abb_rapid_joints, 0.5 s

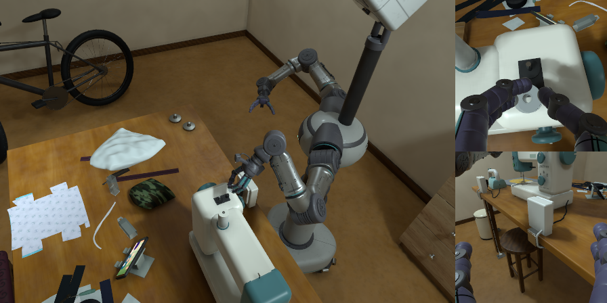R joints 117 53 40 104 23 -62 -34, 299 -87 184, -20 98 -7, 98 20 3, 83, tips 0 -50 96, 8 49 97, -8 49 97. L joints 153 86 78 106 67 114 -57, 265 453 331, 50 49 -72, 57 -81 -16, 9, tips 0 10 95, 8 -5 95, -8 -14 97. Torso joints 226. Camera 123 1013 1060, 19 -67 -72, -95 -32 5
T_ROB_R: MoveAbsJ [117.1,52.7,40.3,104.2,22.9,-61.9,-33.6], vmax, fine, tool0;
T_ROB_R: g_MoveTo 83.2;
T_ROB_R: Set_thumb [0.0,-49.8,96.1];
T_ROB_R: Set_index [7.6,49.0,96.9];
T_ROB_R: Set_middle [-7.6,49.0,96.9];
T_ROB_L: MoveAbsJ [153.5,85.5,78.1,106.0,66.7,113.8,-57.4], vmax, fine, tool0;
T_ROB_L: g_MoveTo 8.6;
T_ROB_L: Set_thumb [0.0,10.3,95.5];
T_ROB_L: Set_index [7.6,-5.1,94.6];
T_ROB_L: Set_middle [-7.6,-14.0,97.0];
Set_torso [226.2];

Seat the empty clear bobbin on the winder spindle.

T_ROB_L: MoveAbsJ [152.1,84.0,76.8,101.8,65.7,111.7,-59.8], vmax, fine, tool0;
T_ROB_L: g_MoveTo 0.0;
T_ROB_L: Set_thumb [0.0,0.4,91.5];
T_ROB_L: Set_index [7.6,-2.9,93.6];
T_ROB_L: Set_middle [-7.6,1.0,91.7];
